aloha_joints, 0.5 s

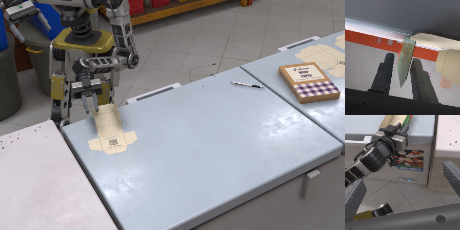R joints 67 33 -45 140 -107 84 31, 330 2 251, 33 68 -66, 90 -44 0, 110. L joints -4 8 -18 120 -48 -67 53, 471 266 39, 80 50 -33, -53 85 0, 25. Torso joints 405. Camera 1677 906 1044, -76 -21 -62, -25 97 -1
[-0.066, 0.148, -0.312, 2.088, -0.833, -1.172, 0.930, 0.23, 1.162, 0.571, -0.790, 2.437, -1.870, 1.465, 0.539, 1.00, 0.405]

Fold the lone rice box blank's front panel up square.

[-0.036, 0.161, -0.322, 2.145, -0.805, -1.236, 0.863, 0.24, 1.159, 0.572, -0.791, 2.438, -1.873, 1.463, 0.539, 1.00, 0.406]
